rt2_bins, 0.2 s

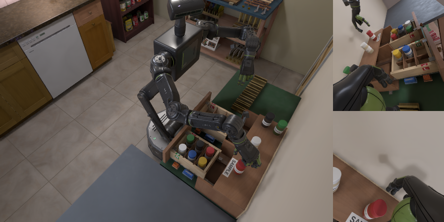R 669 -386 300, -1 1 -100, 100 1 -1, 72, tips 15 3 125, 24 91 126, 7 91 125, -10 40 66, -21 40 59. L 420 93 264, 0 -1 -100, -43 90 -1, 49, tips 15 -15 124, 24 -79 125, 6 -79 125, -10 -40 66, -22 -39 59. Base. Camera 662 -938 1213, -38 48 -79, 79 61 -1

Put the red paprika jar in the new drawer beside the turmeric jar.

0 129 127 121 130 128 127 63 128 128 128 128 128 128 128 128 128 128 128 128 128 128 128 128 128 128 128 128 128 126 128 128 128 128 128 128 128 128 128 128 128 128 128 128 128 128 128 128
